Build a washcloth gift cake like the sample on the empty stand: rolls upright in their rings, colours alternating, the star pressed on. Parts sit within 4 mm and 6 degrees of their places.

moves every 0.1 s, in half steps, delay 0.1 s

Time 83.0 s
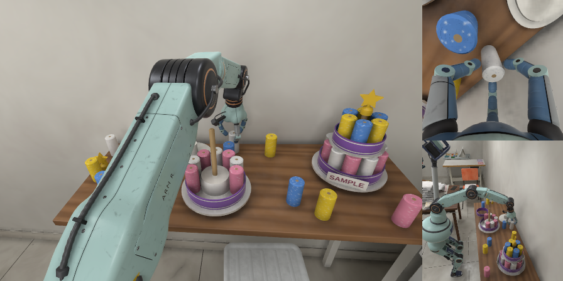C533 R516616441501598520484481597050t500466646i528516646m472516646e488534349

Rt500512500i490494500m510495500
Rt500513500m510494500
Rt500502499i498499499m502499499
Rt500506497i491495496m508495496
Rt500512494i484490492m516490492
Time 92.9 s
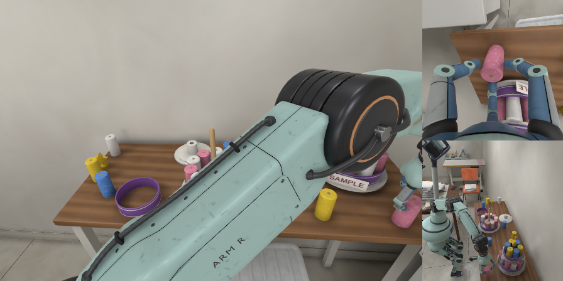C533 R621617350517598511424506564049t500466646i528516646m472516646e534531310

Rt500512500i491494500m510494500
Rt500513500i490494500m511494500
Rt500503499i497499499m503498499
Rt500507496i491495496m510494495
Rt500513493i484491491m517489490
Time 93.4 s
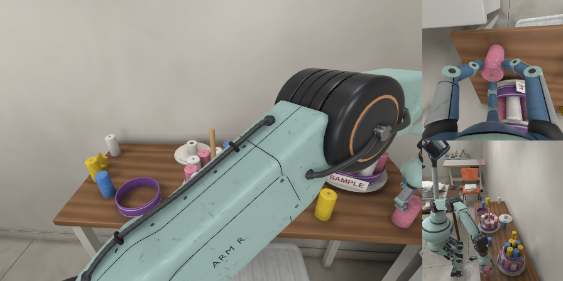C533 R621616350517598511424506564039t500473647i524514647m476514647e534531309

R500496500t500516493i481489490m520488489
R500480500t500515494
R496460501500498500500m518489491
R482436502500496500500
R466420504500494500500
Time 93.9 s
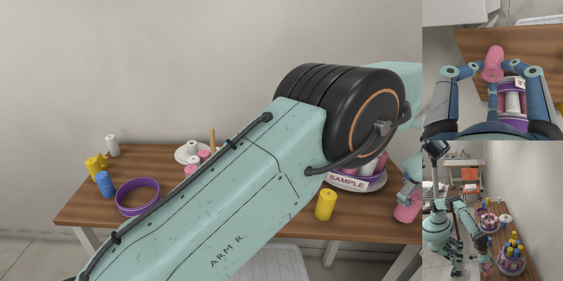C533 R621612350517598511423506564036t500474646i522512646m478513646e533529309

R442424508498494500500
R422436511499494502500
R411448514499494502500
R403458514499494502500
R400470513499494502500
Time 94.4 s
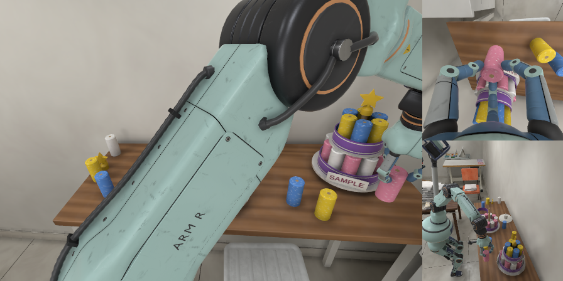C533 R601593353516598512420506559036t500474646i522512646m478513646e518511308

R396478514499494502500
R397482516500494502500
R397484516500494502500
R396486514499494502500
R397486516m518488491
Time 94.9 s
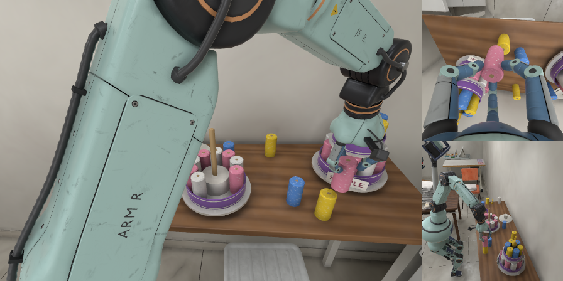C533 R573587357515598513416506555036t500474646i522512646m478513646e498496305

R397486516499496502500
R395488516499494502500
R396488514499494502500
R398486513500494502500
R397486516500494502500
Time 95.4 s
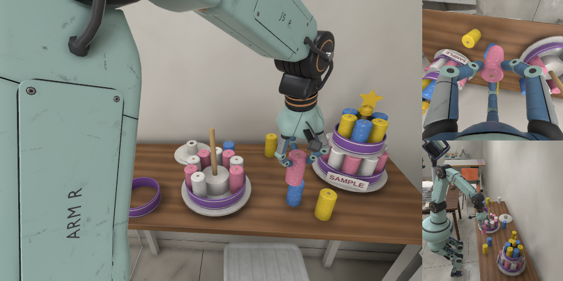C533 R545584361514598512414506551036t500474646i522512646m477513646e480488299

R397486516499494502500
R397486516499494502500
R397486516
R397486516500496502500
R397488516500494502500
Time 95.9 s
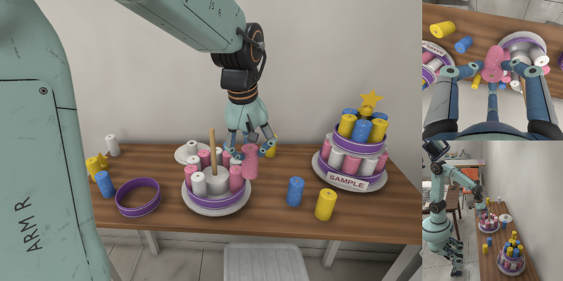C533 R517580365513598513412506547036t500474646i522512646m477513646e468483290

R401490515499494502500
R408496513499494502500
R438512509m517487491
R468526506500496502500
R490522502
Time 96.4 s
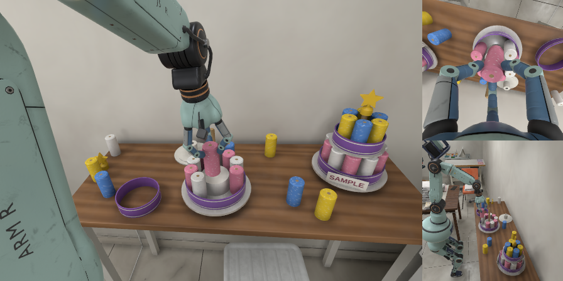C533 R495580368513598513410506543036t500474646i522513645m477513646e464482284

hold
hold
hold
R502518501498496500500
R506536500498492500500
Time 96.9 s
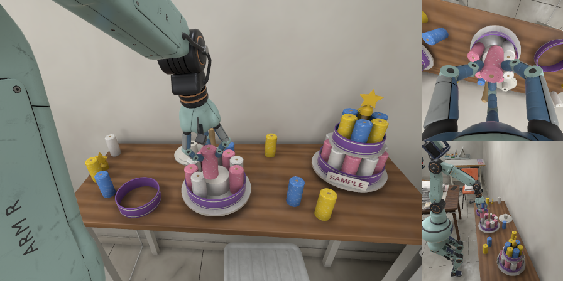C533 R494583368512598513409505542036t500474646i522513645m477513646e464482285

R504548501
R501552498
R500552498
R500550498
R498546500500502500500
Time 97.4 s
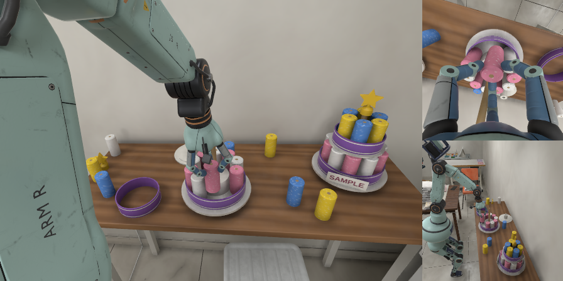C533 R495596368511599513408505539036t500474646i522513645m477513646e466484292

R498544500
R496538501500504500500
R496534499500506500500
R498526500
R500518500
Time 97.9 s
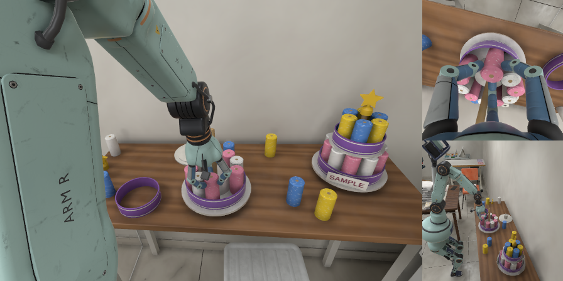C533 R494607368511599512409505542036t500474646i522513645m477513646e468486299

R500510500
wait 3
Rt500508497i491495496m509494496
Rt500499500i499500500m501500500
Rt500498500i502501500m498501500
Rt500496500i504502500m497502500
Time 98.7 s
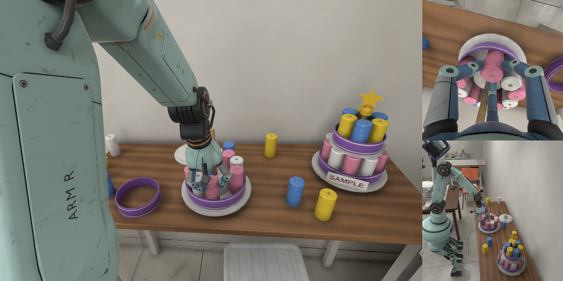C533 R494609368511599512409505542039t500472646i523513646m476513646e468487301

hold
Ri502501500
Rt500499500i501501500m499501500
Rt500499500i502501500m499501500
R500490500i502501501
R500470500m499501501
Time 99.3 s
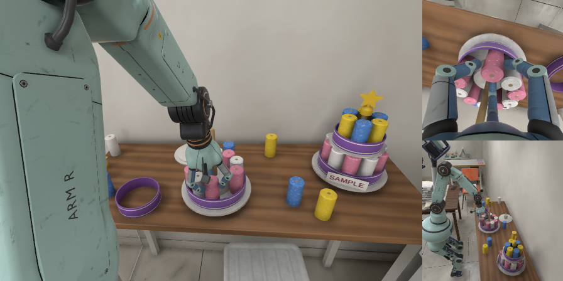C533 R494609368511599512409505542046t500469646i526515646m473515646e468487301

R499454496500502500500t500499501
R498450490502504501500t500499500
R477456500503512503500t500499500i501501500m499501500
R444468523504522507500t500499500
R419482547505528511500t500499500
